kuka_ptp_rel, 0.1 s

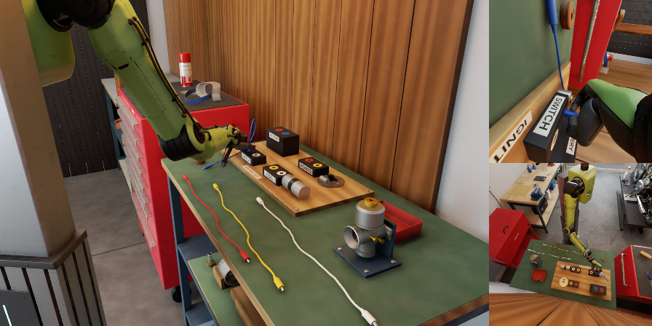R joints 9 20 68 -9 -50, 600 -398 57, 56 -69 -45, 78 62 2, 0, tips 14 38 105, 18 58 108, 6 45 63, -10 43 56. Torso joints 858. Base. Camera -668 -550 518, 92 13 -38, 13 -99 -3

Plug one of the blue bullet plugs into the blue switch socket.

PTP_REL {A1 -0.12, A2 0.05, A3 0.86, A4 -0.74, A5 0.04}
GRIP(0.5)
SET_thumb({thumb_x -2.5, thumb_y -8.0, thumb_z 5.7})
SET_index({index_x -1.8, index_y 7.7, index_z 7.3})
